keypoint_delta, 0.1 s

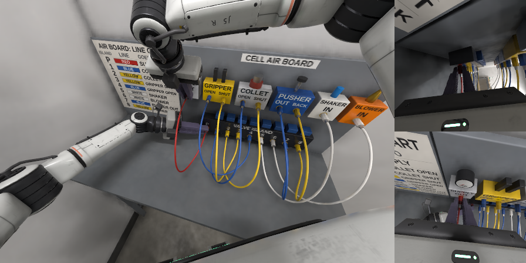R -35 258 413, 15 85 51, 96 0 -28, 13. L 31 419 398, 94 31 15, 32 -94 -9, 13. Base. Head -13 47. Camera 484, 0 73 68, 100 0 0

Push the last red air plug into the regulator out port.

R500499498487500504514500496 L499500499505487499496513501 B500500500
